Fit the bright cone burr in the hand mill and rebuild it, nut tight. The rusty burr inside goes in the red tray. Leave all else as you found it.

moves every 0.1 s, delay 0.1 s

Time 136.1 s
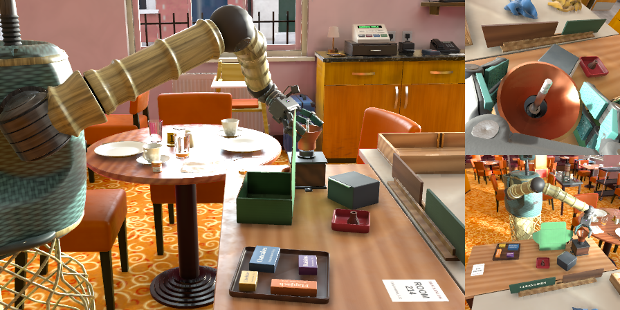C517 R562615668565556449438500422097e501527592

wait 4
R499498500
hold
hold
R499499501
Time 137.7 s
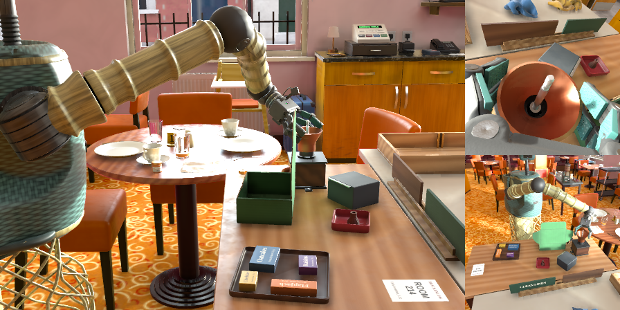C517 R562617668565555449438501422097e501528593

R500499500
hold
hold
hold
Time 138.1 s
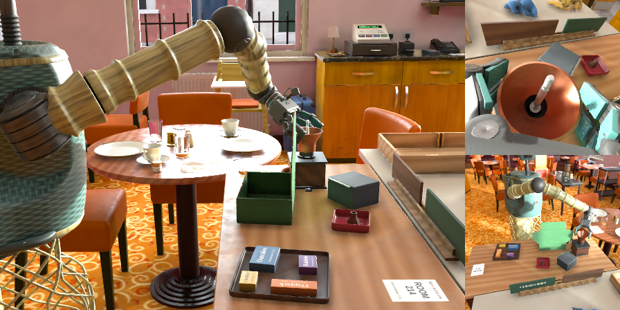C517 R562617667565556449438500422097e501528593

hold
hold
R499500500
R499502500
R500504500
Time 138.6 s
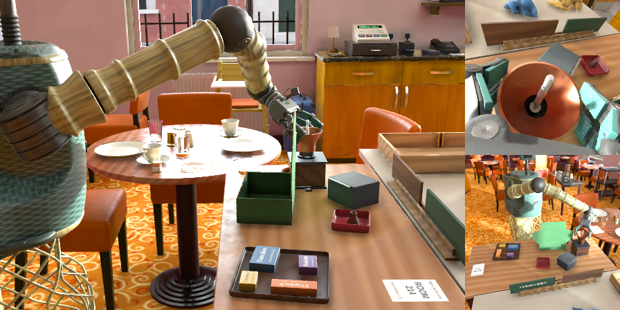C517 R562617668565556449438500422097e501528593

R500504500
R499504500
R499504500
R500504500
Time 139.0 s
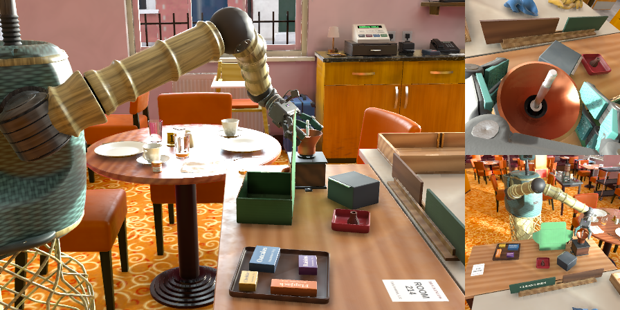C517 R562619667565556449438500422097e501529593

R500504500
R499504500
R499504500
hold
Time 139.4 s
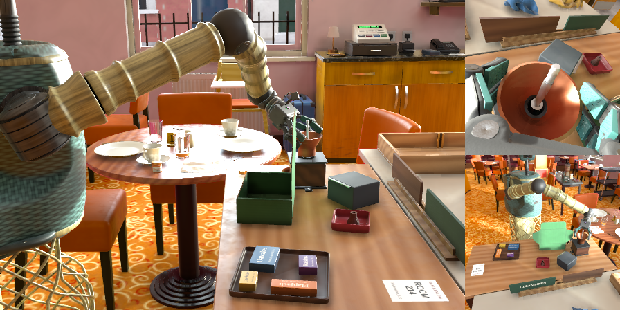C517 R562621668565556449438500422097e501529594

R500500500500500500500
hold
hold
hold
hold
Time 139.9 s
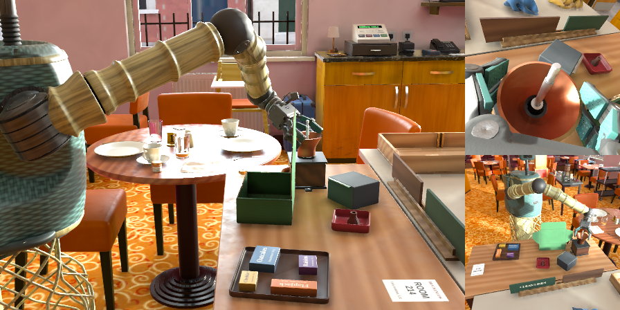C517 R562621668565556449438500422097e501529594

hold
R500500500500500500511
hold
hold
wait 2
